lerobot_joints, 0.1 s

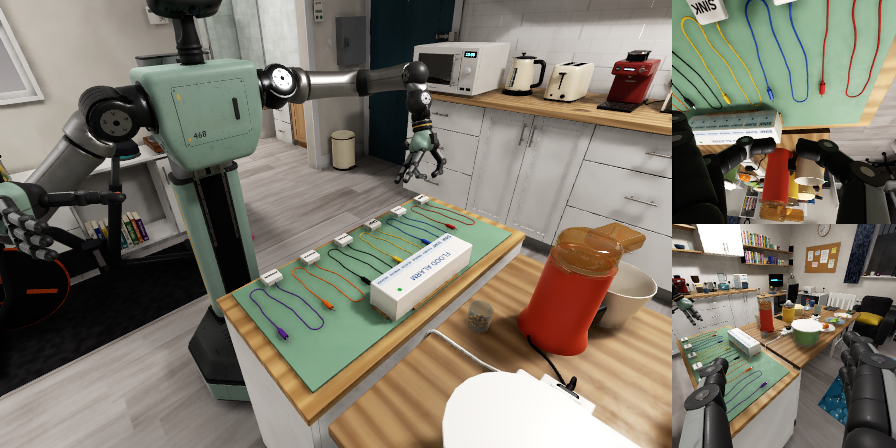R joints -12 48 55 124 -70 24 153, 468 -363 381, 71 69 -15, 71 -70 8, 126, tips 0 -75 145, 23 74 147, 0 74 147, -23 74 147. L joints 33 84 -23 104 -76 -1 3, 518 480 194, 39 -15 -91, 25 97 -5, 20, tips 0 21 129, 23 -102 129, 0 -16 130, -23 -102 129. Torso joints 685. Base. Camera 1065 -334 624, -67 53 -53, 64 77 -4
{"right_j1.pos": -12.4, "right_j2.pos": 47.6, "right_j3.pos": 55.4, "right_j4.pos": 124.0, "right_j5.pos": -70.2, "right_j6.pos": 24.1, "right_j7.pos": 153.0, "right_grip.pos": 100, "right_thumb_x.pos": 0.0, "right_thumb_y.pos": -75.3, "right_thumb_z.pos": 145.1, "right_index_x.pos": 23.0, "right_index_y.pos": 73.6, "right_index_z.pos": 146.7, "right_middle_x.pos": 0.0, "right_middle_y.pos": 73.6, "right_middle_z.pos": 146.7, "right_ring_x.pos": -23.0, "right_ring_y.pos": 73.6, "right_ring_z.pos": 146.7, "left_j1.pos": 32.7, "left_j2.pos": 83.7, "left_j3.pos": -22.5, "left_j4.pos": 104.3, "left_j5.pos": -76.2, "left_j6.pos": -0.8, "left_j7.pos": 2.8, "left_grip.pos": 16, "left_thumb_x.pos": 0.0, "left_thumb_y.pos": 21.4, "left_thumb_z.pos": 128.7, "left_index_x.pos": 23.0, "left_index_y.pos": -102.4, "left_index_z.pos": 129.4, "left_middle_x.pos": 0.0, "left_middle_y.pos": -15.9, "left_middle_z.pos": 129.7, "left_ring_x.pos": -23.0, "left_ring_y.pos": -102.4, "left_ring_z.pos": 129.4, "t1.pos": 685.0, "forward.pos": 0.0, "left.pos": 0.0, "turn_left.pos": 0.0}

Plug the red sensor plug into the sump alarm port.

{"right_j1.pos": -12.3, "right_j2.pos": 47.7, "right_j3.pos": 55.5, "right_j4.pos": 124.0, "right_j5.pos": -70.2, "right_j6.pos": 24.1, "right_j7.pos": 153.2, "right_grip.pos": 100, "right_thumb_x.pos": 0.0, "right_thumb_y.pos": -75.3, "right_thumb_z.pos": 145.1, "right_index_x.pos": 23.0, "right_index_y.pos": 73.6, "right_index_z.pos": 146.8, "right_middle_x.pos": 0.0, "right_middle_y.pos": 73.6, "right_middle_z.pos": 146.7, "right_ring_x.pos": -23.0, "right_ring_y.pos": 73.6, "right_ring_z.pos": 146.8, "left_j1.pos": 43.2, "left_j2.pos": 77.0, "left_j3.pos": -34.3, "left_j4.pos": 95.6, "left_j5.pos": -79.1, "left_j6.pos": -8.4, "left_j7.pos": 8.1, "left_grip.pos": 16, "left_thumb_x.pos": 0.0, "left_thumb_y.pos": 19.4, "left_thumb_z.pos": 128.7, "left_index_x.pos": 23.0, "left_index_y.pos": -102.8, "left_index_z.pos": 129.3, "left_middle_x.pos": 0.0, "left_middle_y.pos": -17.3, "left_middle_z.pos": 130.5, "left_ring_x.pos": -23.0, "left_ring_y.pos": -102.8, "left_ring_z.pos": 129.3, "t1.pos": 683.7, "forward.pos": 0.0, "left.pos": 0.0, "turn_left.pos": 0.0}
